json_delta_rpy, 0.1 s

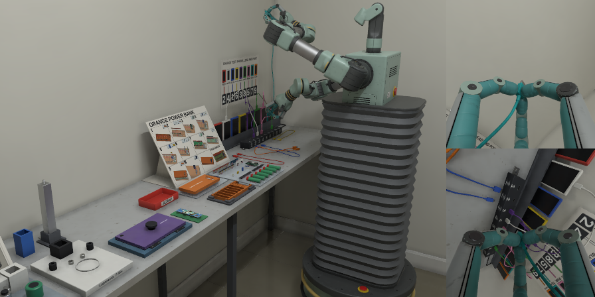R 528 -32 192, 73 -9 -68, 67 -10 73, 8, tips 0 -10 131, 12 5 132, -12 6 132. L 563 -31 699, 91 -1 42, -42 0 91, 10, tips 0 10 132, 13 -6 132, -13 -6 132. Base. Camera -466 1968 679, 52 -80 -29, -84 -54 0

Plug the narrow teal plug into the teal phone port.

{"right": {"position": {"x": -0.5, "y": 1.8, "z": 0.3}, "rotation": {"roll": -0.2, "pitch": -0.1, "yaw": 0.0}, "grip": 0.00}, "left": {"position": {"x": -0.6, "y": 2.8, "z": 0.2}, "rotation": {"roll": -0.2, "pitch": 0.0, "yaw": 0.0}, "grip": 0.04}, "base": {"forward": 4.2, "left": -7.0, "turn_left": -1.5}}
